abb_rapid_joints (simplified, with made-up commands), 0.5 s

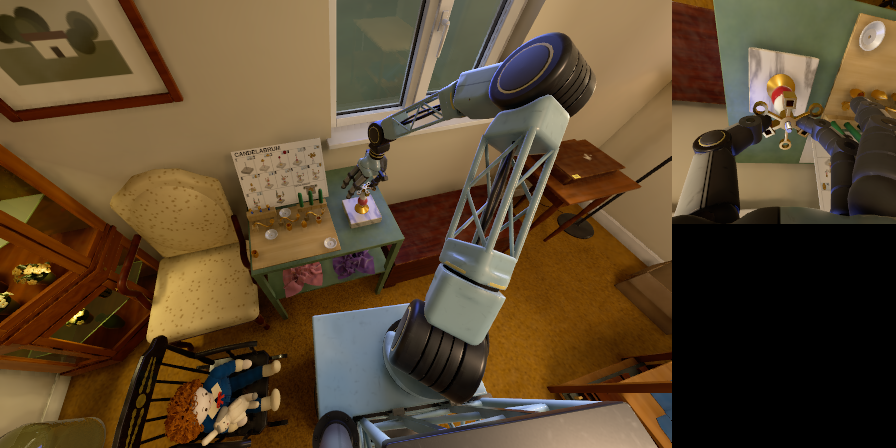R joints 36 49 43 102 -39 42 -78, 740 -35 977, 5 10 -99, -23 97 9, 33, tips 0 -29 176, 30 95 176, 0 27 178, -30 95 176. Torso joints 599. Base. Head -7 54. Camera 12 194 1740, 58 -7 -81, -13 -99 0
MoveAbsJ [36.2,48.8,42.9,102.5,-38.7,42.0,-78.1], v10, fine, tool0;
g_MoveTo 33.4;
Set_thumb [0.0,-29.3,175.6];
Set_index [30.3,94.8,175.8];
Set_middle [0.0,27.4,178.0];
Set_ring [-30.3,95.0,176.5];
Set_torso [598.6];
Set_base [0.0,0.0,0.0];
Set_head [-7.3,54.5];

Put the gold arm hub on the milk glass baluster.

MoveAbsJ [36.2,49.0,42.9,102.3,-38.7,42.1,-78.2], v10, fine, tool0;
g_MoveTo 86.1;
Set_thumb [0.0,-53.8,175.4];
Set_index [30.3,123.0,158.0];
Set_middle [0.0,56.6,177.6];
Set_ring [-30.3,124.3,157.1];
